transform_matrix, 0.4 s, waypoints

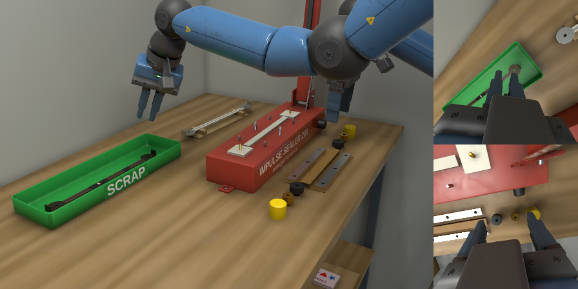R 423 -103 83, 8 0 -100, 2 -100 0, 75. L 743 201 114, 41 -2 -91, -74 -59 -32, 16. Camera 122 881 428, 50 -77 -40, -84 -54 -1
right matrix: 0.996 0.018 0.085 0.423 0.018 -1.000 0.000 -0.103 0.085 0.002 -0.996 0.083; gripper: 0.075
left matrix: 0.535 -0.738 0.411 0.743 -0.804 -0.594 -0.020 0.201 0.259 -0.320 -0.911 0.114; gripper: 0.016

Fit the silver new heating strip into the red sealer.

right matrix: 0.996 0.018 0.085 0.423 0.018 -1.000 0.000 -0.103 0.085 0.001 -0.996 0.082
left matrix: 0.809 -0.361 0.465 0.742 -0.387 -0.921 -0.041 0.110 0.443 -0.147 -0.884 0.113
